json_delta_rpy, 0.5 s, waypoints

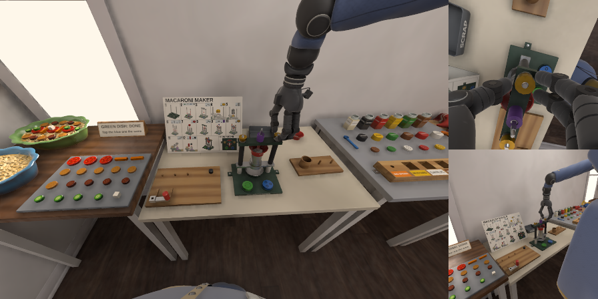R 641 -135 245, 0 1 -100, -93 -37 -1, 32, tips 0 -28 176, 15 27 178, -15 26 178. Head 8 42. Camera 138 7 586, 74 11 -67, 14 -99 0

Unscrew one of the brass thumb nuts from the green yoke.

{"arm": {"position": {"x": -0.7, "y": -2.6, "z": -4.3}, "rotation": {"roll": 0.2, "pitch": 0.2, "yaw": -55.1}, "grip": 0.15, "thumb": {"thumb_x": 0.0, "thumb_y": 5.0, "thumb_z": 0.0}, "index": {"index_x": 0.0, "index_y": -6.0, "index_z": 0.0}, "middle": {"middle_x": 0.0, "middle_y": -4.0, "middle_z": 0.0}}}
